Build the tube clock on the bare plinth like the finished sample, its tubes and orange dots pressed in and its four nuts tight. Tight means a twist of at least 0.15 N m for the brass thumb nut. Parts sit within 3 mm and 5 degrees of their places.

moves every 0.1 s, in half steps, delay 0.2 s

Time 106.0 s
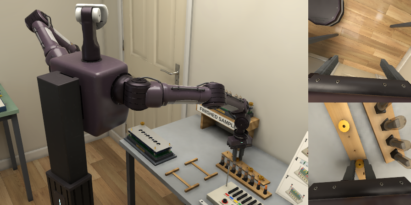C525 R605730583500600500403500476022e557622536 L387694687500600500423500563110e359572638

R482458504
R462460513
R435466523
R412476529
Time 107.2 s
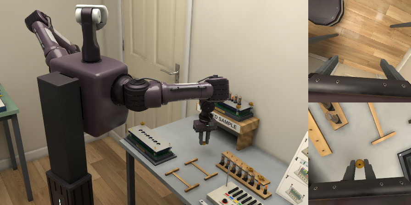C525 R561715599500600500403500476022e559614531 L386694687500600500423500563110e359572638

R404488533
R404488535
R404488535e480500561
R404488535e475500563
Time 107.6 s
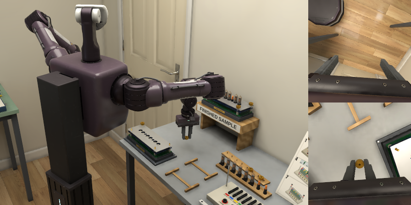C525 R540713607500600500403500476022e557614540 L386694687500600500423500563110e359572638

R404486533e472502564
R404488533e465498566
R404488535e457484572
R406486536e450474572
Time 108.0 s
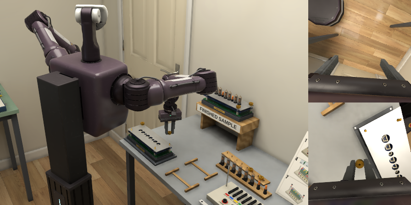C525 R518710615500600500403500476022e552614553 L386694687500600500423500563110e359572638

R406486534e445476568
R406488534e443488563
R404488533e437496561
R404486533e427482560
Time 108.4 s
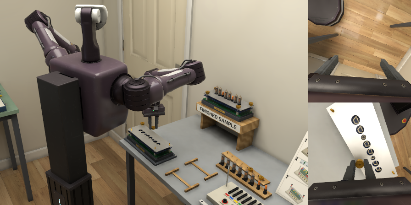C525 R497708623500600500403500476022e541610568 L386694687500600500423500563110e359572638

R404490533e420484557
R411498531
R438514521
R470528509
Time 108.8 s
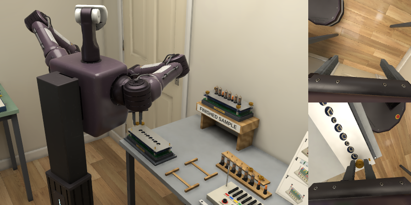C525 R475706631500600500403500476022e525607581 L386694687500600500423500563110e359572637

R491522501
hold
hold
hold
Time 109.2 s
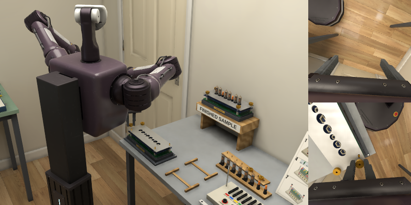C525 R469710634500600500403500476022e517611586 L387694687500600500423500563110e359572637

R501498490
R504500482
R506500483
R504502487
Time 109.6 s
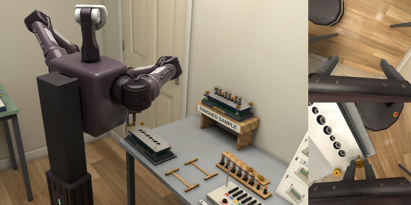C525 R469710633500600500403500476022e518611585 L386694687500600500423500563110e359572637

R501504490
R500506494
R501506498
R501508498
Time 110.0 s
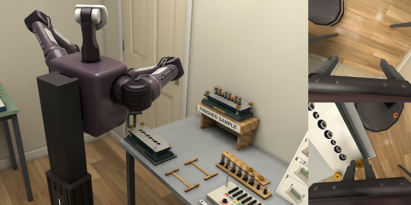C525 R470711631500600500403500476022e520611585 L386694687500600500423500563110e359572637

R501510498
R501510498
hold
hold
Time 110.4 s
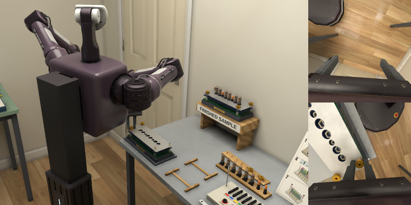C525 R470713631500600500403500476022e519613585 L386694687500600500423500563110e359572637

hold
hold
R501500496500500500516
hold
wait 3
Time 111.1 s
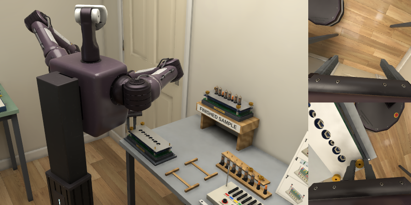C525 R470714631500600500403500476022e519613585 L386694687500600500423500563110e359572638

R499498497
hold
hold
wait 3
R501500496
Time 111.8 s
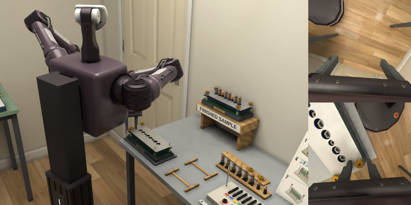C525 R470714631500600500403500476038e519613585 L386694687500600500423500563110e359572637

hold
R501498496
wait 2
R509478492
R523460487
R553466474e546470471
R580482457
